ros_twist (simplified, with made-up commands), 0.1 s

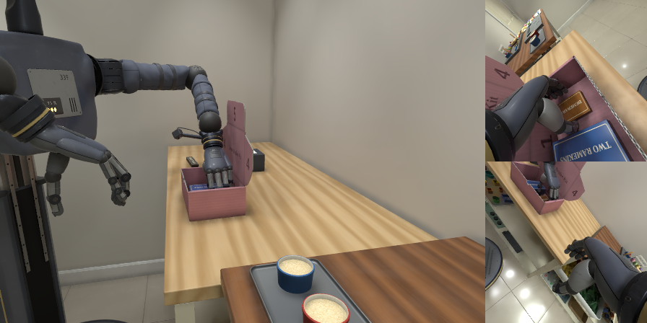R 402 -214 169, 0 0 -100, 57 82 0, 72, tips 15 3 125, 21 91 125, 4 90 125, -12 91 122, -28 90 109. L 441 190 44, 0 0 -100, -56 83 0, 68, tips 15 -5 124, 21 -88 125, 4 -89 125, -12 -88 121, -27 -91 109. Base. Camera 795 -584 357, -31 92 -25, 95 32 0

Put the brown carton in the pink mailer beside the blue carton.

right_twist: {linear: {x: 0.000, y: 0.000, z: 0.000}, angular: {x: 0.00, y: 0.00, z: 0.00}}
right_gripper: {position: 0.073}
right_thumb: {thumb_x: 0.000, thumb_y: 0.000, thumb_z: 0.000}
right_index: {index_x: 0.000, index_y: 0.000, index_z: 0.000}
right_middle: {middle_x: 0.000, middle_y: 0.000, middle_z: 0.000}
right_ring: {ring_x: 0.000, ring_y: 0.000, ring_z: 0.000}
right_little: {little_x: 0.000, little_y: 0.000, little_z: 0.000}
left_twist: {linear: {x: -0.016, y: 0.003, z: 0.211}, angular: {x: 0.00, y: 0.00, z: 0.00}}
left_gripper: {position: 0.069}
left_thumb: {thumb_x: 0.004, thumb_y: -0.016, thumb_z: 0.003}
left_index: {index_x: 0.000, index_y: 0.000, index_z: 0.000}
left_middle: {middle_x: 0.000, middle_y: 0.000, middle_z: 0.000}
left_ring: {ring_x: 0.000, ring_y: 0.000, ring_z: 0.000}
left_little: {little_x: 0.000, little_y: 0.000, little_z: 0.000}
cmd_vel: {linear: {x: 0.000, y: 0.000}, angular: {z: 0.00}}
